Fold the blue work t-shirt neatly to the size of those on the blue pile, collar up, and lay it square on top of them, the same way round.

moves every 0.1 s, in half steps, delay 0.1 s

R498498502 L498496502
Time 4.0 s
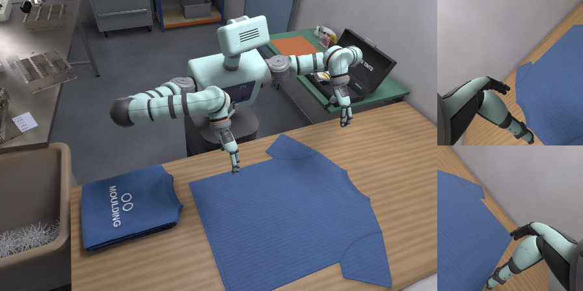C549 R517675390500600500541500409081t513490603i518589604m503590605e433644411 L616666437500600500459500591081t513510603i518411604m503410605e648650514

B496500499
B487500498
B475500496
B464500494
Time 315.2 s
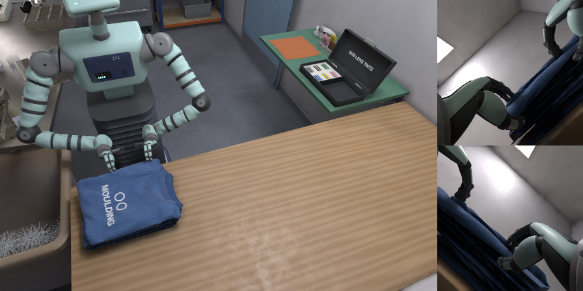C549 R402729415545534417516406470025t513521605i517558605m504557606e308712450 L436730429520534408493594534042t513488604i518432606m503433606e489705499

Rt500504500i500495500m500494500 L499494504t500496500i500505500m500506500
Rt500504500i500495500m500494500 L499494504t500496500i500506500m500506500
Rt499505500i500495500m500494499 Lt500496500i500506500m500506500
Rt499505500i500495500m500494499 L499496504t500496500i500506500m500506500
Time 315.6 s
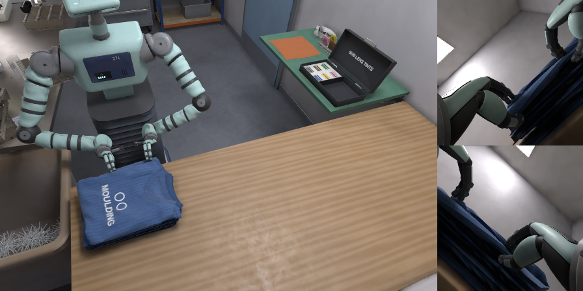C549 R402729415545535418516406469014t513525605i517552605m504550606e308712450 L436730430520534408493594534031t513483604i518438606m503441606e489705500

Rt500505500i500495500m500494500 L499496506t500496500i500506500m500506500
Rt500505500i500494500m500495500 L499494506t500496500i500506500m500506500
Rt500506500i500494500m500495500 Lt500495500i500507500m500506500
Ri500494499m500494499 L499496504t500495500i500507500m500506500
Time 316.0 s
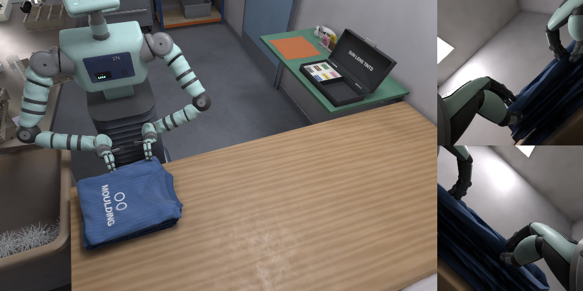C549 R402729415545535418516406469003t513530605i517547606m504544606e308712450 L435729431520534408493594534020t513479605i518446606m503448606e489705500

Rt500507499i500493498 L499496504t500495500i500507499m500507499
Rt500507499i500496499m500498499 L499496504t500495500i500507499m500507499
Rt502519493i499488495m500493496 L499496504t499494500i500507500m500507499
Rt504533484i497478490m501488493 L499496504t499493500m500506500
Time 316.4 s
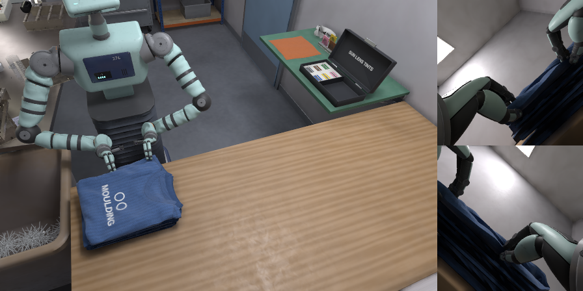C549 R402729415545535418516406469000t513530606i518544606m503542607e308712450 L435729431520534408493594533009t513475605i518453605m503454606e489705500

Rt506541475i496472484m502484490 Lt500494499i500505499m500506499
Lt500492499i500506498m500505499
R500498500i496473484m502483490 Lt500493499i500504499m501503499
Lt501482494i499510496m501507496
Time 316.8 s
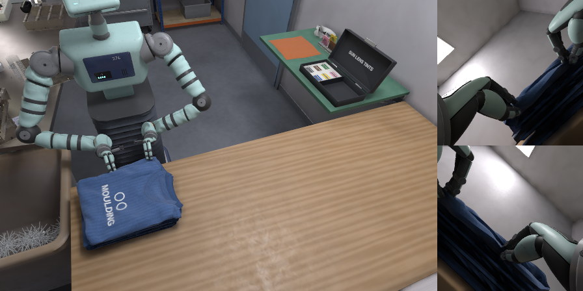C549 R402729415545535418516406470000t513531606i518543606m503543607e308712450 L435729432520534408493594533001t513472605i518458605m503459606e490705501

R500498502 Lt503468485i497519491m502513493
Lt505459476i496526485m502517490
Lt505458475
Li496525485
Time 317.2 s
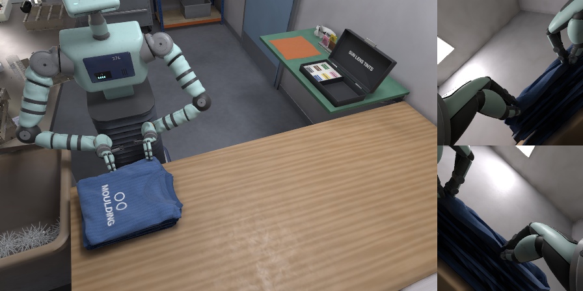C549 R402729415545535418516406470000t513531606i518543606m503543607e308712450 L435729432520534408493594533000t513471606i518459605m503459607e489705501

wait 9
R500496500 L500496500
L502494498
R502494498 L501494496
R502494498 L503494493
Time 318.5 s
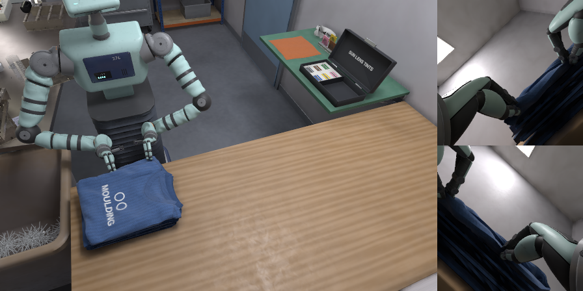C549 R402728414545535418516406469000t513532606i518543606m503543607e308712450 L435728431520534408493594533000t513471606i518460605m503459607e490705500

R502494498 L503492493
R502494498 L503492493
R501496496 L504494491
R501496496 L504496489
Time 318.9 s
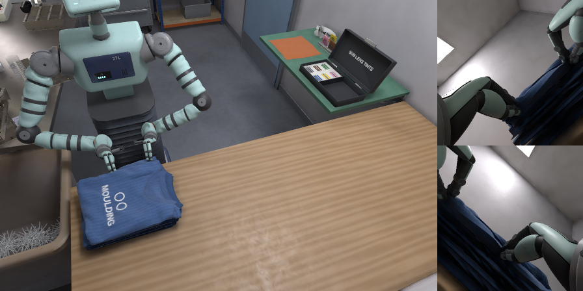C549 R402728413545535418516406469000t513532606i518543606m503543607e308712449 L436727429520534408493594533000t513471606i518460605m503459607e490704500

R501496496 L504496489
R501498494 L504496491
R503498495 L504496491e500490490
R503498495498500500500 L502496489
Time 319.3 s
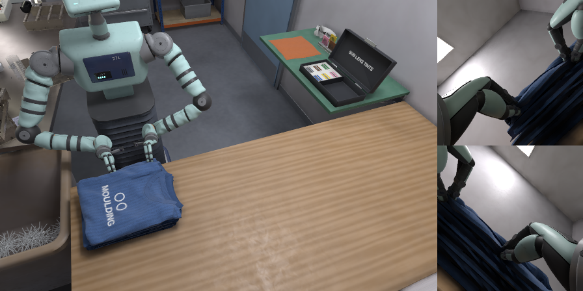C549 R403728412545535418516406469000t513532606i518543606m503543607e309711449 L437727427520534408493594533000t513471606i518460605m503459607e490703499

R501498496 L504496489
R501498496 L504498491
R501498496e504496491 L504498491
R501498496 L504500491
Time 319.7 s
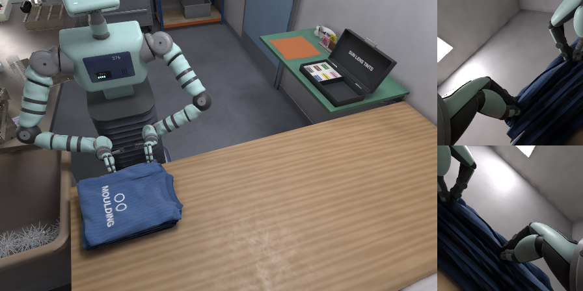C549 R403728411545534417516406470000t513532606i518543606m503543607e309711448 L438727425520534408493594533000t513471606i518460605m503459607e490702497

R501498496 L503500491
R501498496 L503498493
L501498496
hold
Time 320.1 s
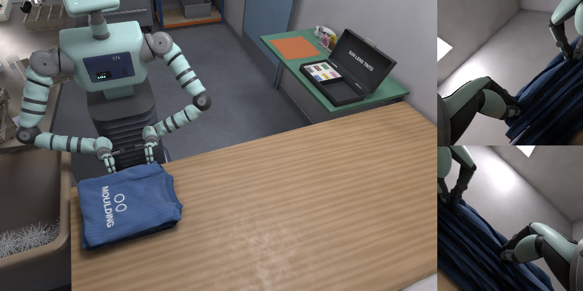C549 R404728410545534417516406470000t513532606i518543606m503543607e310711447 L438727423520534408493594533000t513471606i518460605m503459607e490701496

hold
hold
R500494502t505537479i497476487m501485491 L500496500t505462479i497521487m502514491
R500492502t502520490i499490494m500496495 L500494500t502478490i499507495m500502496
R500490500t500499498i500509500m500511500 L500492502t500499498i500489501m500490498
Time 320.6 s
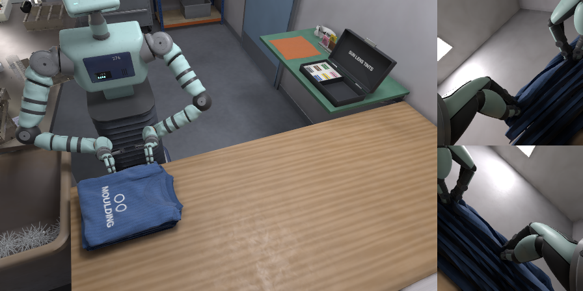C549 R404727410545534417516406470000t513532606i518543606m503543607e310711447 L438727423520534408493594534000t513471606i518459605m503459607e490701496

R500490502t500490499i499513500m500513500 L500490502t500508499i500486500m501487500
R498490502502500500500t500488500i499515499m501513499 L498490502t500510500i499484500m501485499
R498490502i499510500m500507499 L498490502i499490500m501491500
R500490502t500496500i500503500m500502499 L498492502t500504500i500496500m500496499
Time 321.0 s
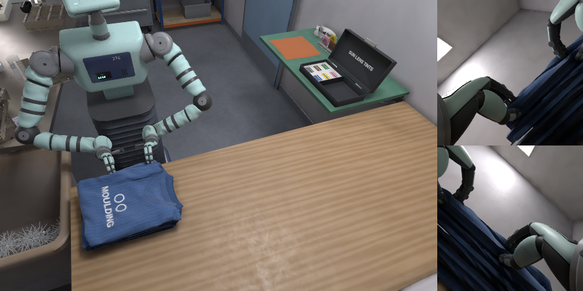C549 R404726410545535418516406469019t513524604i518556605m504556606e309710447 L438725423520534408493594534019t513476604i518445605m503445606e491701496

R500492502500500502500 L500494502502500502500
R499494504502500502500 L501494504m500501500
L499494506i500501500
R497496509 L496496509502502500500
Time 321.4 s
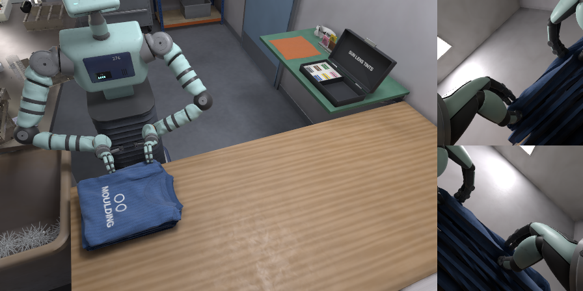C549 R404725410544536418517407468023t513522604i518557605m503557605e309710447 L438724423520536409492593535023t513478604i518443605m503443605e491700496

R494496513502502502500 L496498511
R493496518 L495498515502500502500
R491498520502500502500 L493496519504500501500
R489498520504500501500 L494496521504500501500e503500504
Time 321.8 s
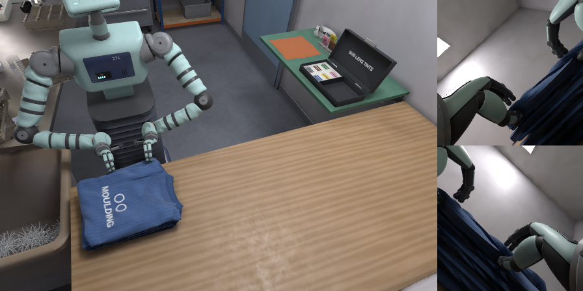C549 R402725413543538418518407467023t513522604i518557605m503557605e308710448 L437724426519538409492593537022t513478604i518443605m504443605e492701497

R491496520505500503500 L494498521504500501500e503500504
R491496520505500503500 L494496521506500501500e503502506
R491494518507500503500 L494494521508498501500e503500508
R489490516511500506500 L494492521511498502500e505498507
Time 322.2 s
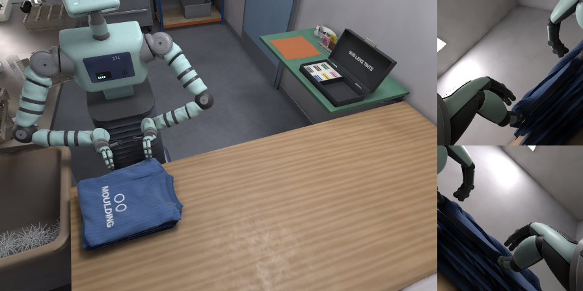C549 R400725417543542420519409463023t513522604i518557605m503557605e305711449 L436724430519542411491591541022t513478604i518443605m504443605e493701499

R489488516514500508500 L494488521513500504500
R488486514514502508500 L495488519515500503500
R488482510516502507500e489492494 L497486515517498503500
R491480504518502509500e490488490 L498484511519498505500
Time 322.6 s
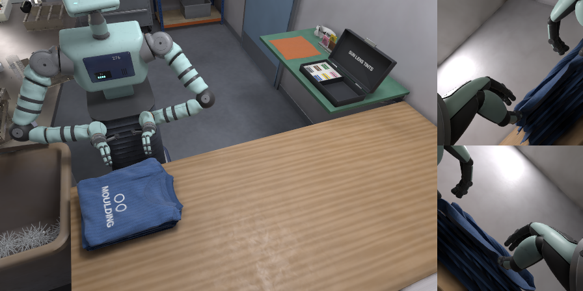C549 R398723420540552425524415453023t513522604i518557605m503557605e302709450 L435723435519552416489586550022t513478604i518443605m504443605e494700500

R491478497518502509500e492488491 L501482504521498504500
R490472492518502511500e494484489 L502474500521498506500
R490468488523502512500e495482485 L505468495523496506500
R491462481524502512500e496478480 L506462491525496506500
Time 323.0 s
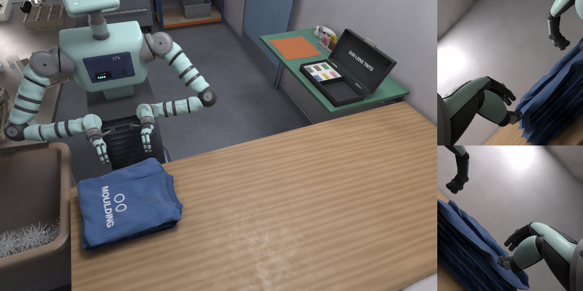C549 R396718419534566433530425441023t513522604i518557605m503557605e300706448 L435719435517565426484576563022t513478604i518443605m504443605e496699500

R489458475524502512500e500474476 L508458486528498507500
R489456474525502514500e501470471 L507456484528498507500
R487456472527502513500e505468471 L509456482528498507500
R489456472526502512500e507468468 L509456482528496507500
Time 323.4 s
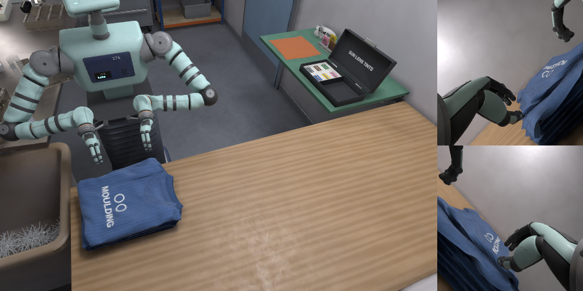C549 R393710414526581447535441428023t513522604i518557605m503557605e300701443 L437711432515580442479560577022t513478604i518443605m504444605e497695498

R489458472524502512500e508466468 L509458482528496507500
R487462472523502512500 L507460482526498508500
R487468474522502510500 L507466482521498506500
R489470475520502511500 L509470482519498507500
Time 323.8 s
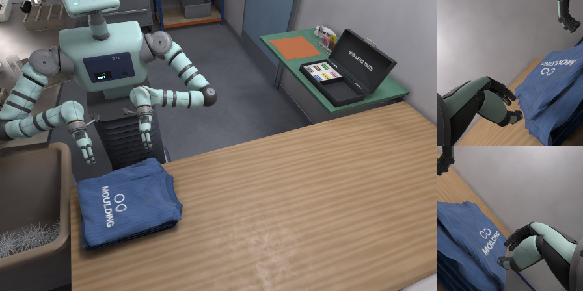C549 R390702407518591462539458418023t513522604i518557605m503557605e301693436 L439703428511591460475542587022t513478604i518443605m504444605e496691493

R490470477520504509500 L509472482519496507500
R490474477518504507500 L509472482519496505500
R489476475518504507500 L509474482517498505500e498470476
R489474475518504507500 L509476480517498505500e500468478
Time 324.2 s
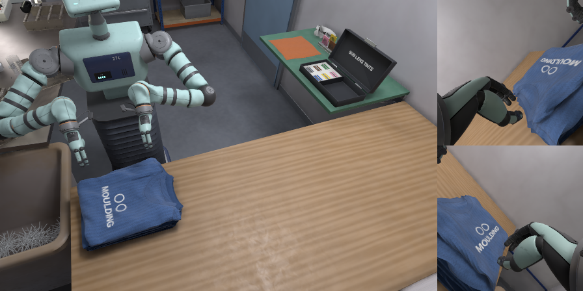C549 R387697402511596476539473412023t513522604i518557605m503557605e302686431 L441697424508596474471527592022t513478604i518443605m504444605e495687488

R490476477516502507500 L509476480515498505500
R490478477513502506500 L509478480513498506500
R490480477513504506500 L509480482513496504500
R490482479511504506500 L509482482513496504500
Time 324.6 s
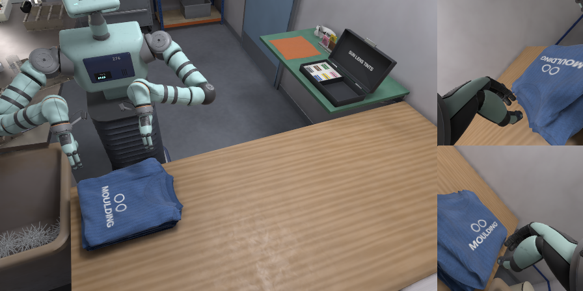C549 R385693397506599487538486409023t513522604i518557605m503557605e303679428 L443693419504599486469515594022t513478604i518443605m504444605e494680483

R493482481511504504500 L507482482511498504500
R493484481511504504500 L507484484511498504500
R493484483509502504500 L507484484509498504500
R493486485507502503500 L506486487509498503500
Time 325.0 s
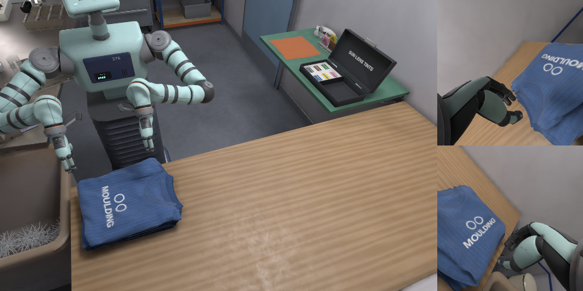C549 R383690392502600496536496407023t513522604i518557605m503557605e304674426 L444690415501600495466505594022t513478604i518443605m504444605e493675480

R494488487507502503500 L506488489507498503500
R495492493 L503490493
R498494500
L501496504500500500500
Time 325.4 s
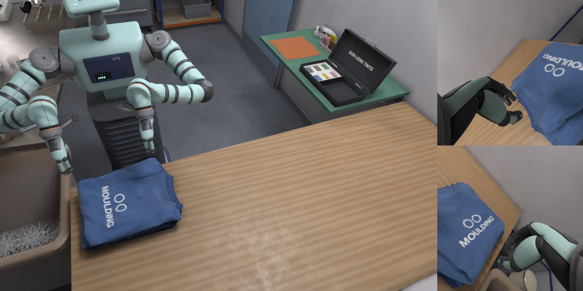C549 R382688389500600500535500406023t513522604i518557605m503557605e305671425 L445688413500600499465501594022t513478604i518443605m504444605e492673478

hold
hold
R510502512498500498500t500497500i500503500m500503500 L507500507498504498500t500498500i500502500m500503500
R520506521493498497500t500496500i500504500m500504500 L514502512495508497500t500496500i500504500m500505500
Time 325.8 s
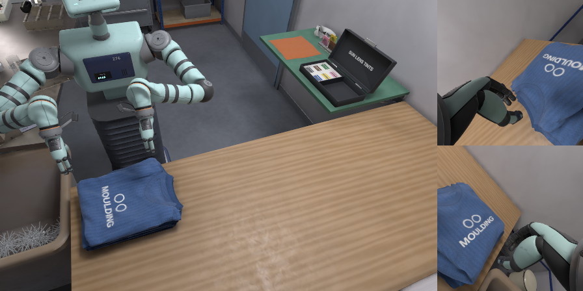C549 R382688390500600500535500406023t513522604i518557605m503557605e305671425 L445688413500600499466501594022t513478604i518444605m504444605e492673478

R525508526489494496500 L517504515493510497500t500496500i500504500m500505500
R528510530489494496500 L519504517491510497500t500496500i500505500m500505500
R530512533489494496500 L519504517489510498500t500496500i500505500m500505500
R532514533487494494500 L519504517489512498500i500505500m500505500
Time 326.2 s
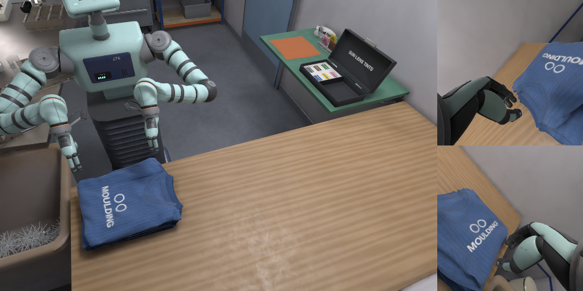C549 R388691395503600492538492408030t513518604i518561605m503561605e307675425 L449690416502600493473507596012t513474604i518448605m504449605e496676483

R535516534487494494500 L522506518489512498500t500496500i500505500m500505500
R535516534487492494500 L522508520489514498500t500496500i500505500m500505500
R535518536486492492500 L522508520489514498500t500496500i500505500m500505500
R537518538484492493500 L522508520487514498500t500496500i500505500
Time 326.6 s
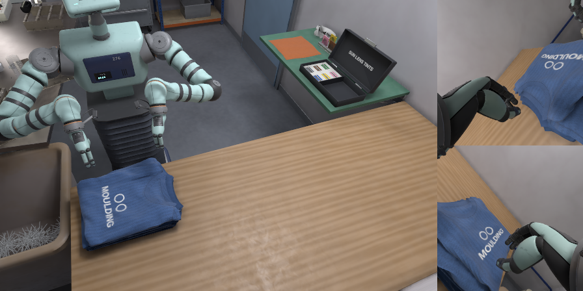C549 R395695402509598483542481411030t513518604i518561605m503561605e311680425 L454692419502599485483515597002t513470604i518454606m504455606e501682491

R539520538484492493500 L520510521485516497500t500496500e516534554
R539522536484492491500 L520512521485518497500t499496500
R539522534484492491500 L518514519486518499500t500499500i500502499m500501500
R541524533482492491500 L516514520486518499500t501490496i499508497m500504498
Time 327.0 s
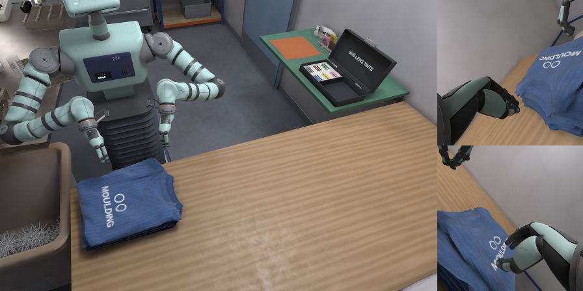C549 R404700409516595471546467417030t513518604i518561605m503561605e316688428 L459695423501597474496526597000t513466605i518457606m504458605e505688503

R543524533482492489500 L516516520484518499500t503478489i498516492m500508495
R543526533482492489500 L513516518482520501500t502484493i499512495m500505497
R543528533481490487500 L513518518482520503500t501494498i499506498m501501500
R542528531481490487500e518518511 L514518520482522503500t501501500i499501500m501499501
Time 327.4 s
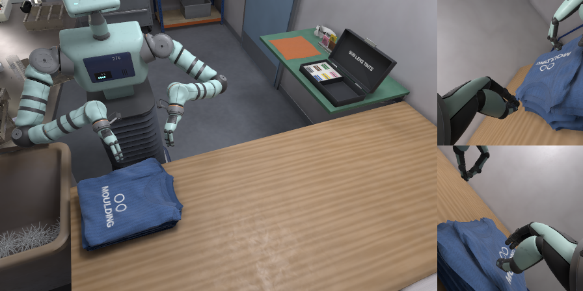C549 R414706415525588460547453426030t513518604i518561605m503561605e322696431 L462699426497593462509538592000t512461603i520461605m502461604e508692517

R540528529481492487500e520516509 L511518518480522504500
R537528526483492487500e520516509 L509518517480520504500
R533526523486492488500e518514507 L507518515485518505500
R528522519488494490500e516510507 L506516511487516504500
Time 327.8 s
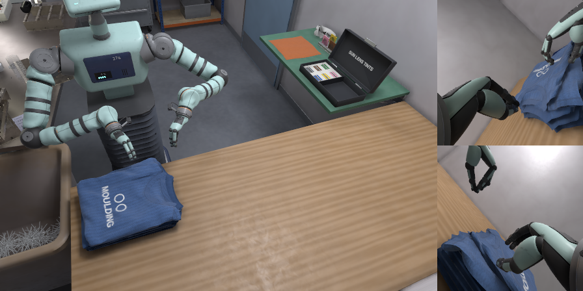C549 R424713421536579451547439436030t513518604i518561605m503561605e326701434 L465703430488586451522550584000t512464603i518459605m503460605e509695532

R521518515490494492500 L504514509487514504500t501499500
R516516509493494495500 L503512508489512504500
R513514504495496497500 L503510506491510504500i500501500
R512510500495496497500 L503510506492508503500
